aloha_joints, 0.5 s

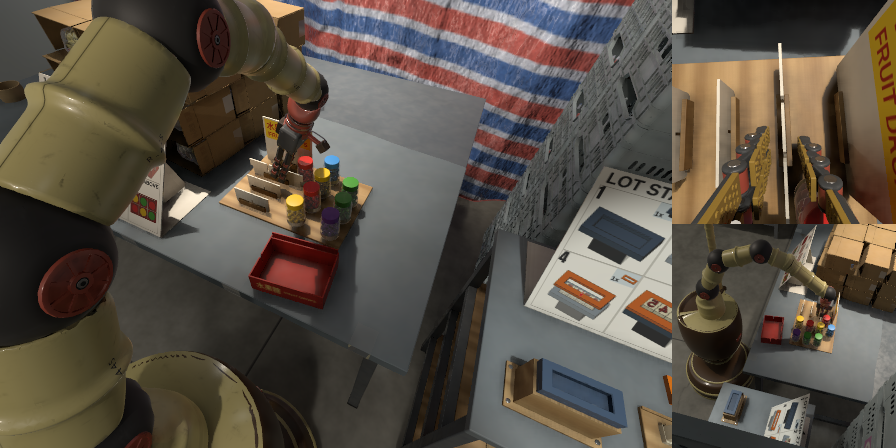R joints -15 23 33 70 25 54 -98, 655 262 54, -5 34 -94, 99 14 0, 30. Torso joints 54. Base. Camera 136 -225 632, 57 33 -76, 54 -84 4
[-0.257, 0.408, 0.575, 1.221, 0.434, 0.940, -1.716, 0.23, 0.054, 0.000, 0.000, 0.000]

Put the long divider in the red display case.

[-0.256, 0.412, 0.574, 1.218, 0.433, 0.945, -1.717, 0.00, 0.054, 0.000, 0.000, 0.000]
